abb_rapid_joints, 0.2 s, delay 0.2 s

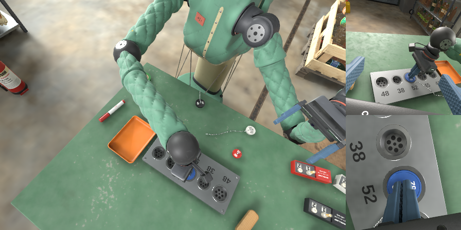R joints 84 -13 -72 64 -98 90 -26, 751 431 919, -5 25 -97, 98 19 0, 1. L joints 16 54 43 131 -102 88 11, 551 575 1169, 91 -25 -33, -24 -97 6, 110. Torso joints 511. Camera 902 434 1590, -37 -27 -89, -69 72 7
T_ROB_R: MoveAbsJ [83.6,-12.8,-72.2,64.5,-98.1,90.3,-25.9], vmax, fine, tool0;
T_ROB_R: g_MoveTo 1.4;
T_ROB_L: MoveAbsJ [16.2,53.6,43.2,130.5,-102.3,87.9,10.6], vmax, fine, tool0;
T_ROB_L: g_MoveTo 110.0;
Set_torso [510.6];

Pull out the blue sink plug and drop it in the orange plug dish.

T_ROB_R: MoveAbsJ [84.1,-12.9,-72.0,64.3,-97.7,90.8,-25.8], vmax, fine, tool0;
T_ROB_R: g_MoveTo 0.0;
